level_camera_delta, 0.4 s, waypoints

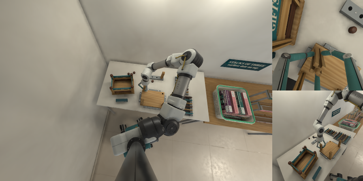R 86 1035 453, 0 100 -1, 99 -1 -15, 24, tips 0 -17 198, 17 9 199, -17 8 199. Base. Camera 1133, 0 92 38, 100 0 0

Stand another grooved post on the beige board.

R500511500500500500485t500504499i485496496m515496495 B500500500
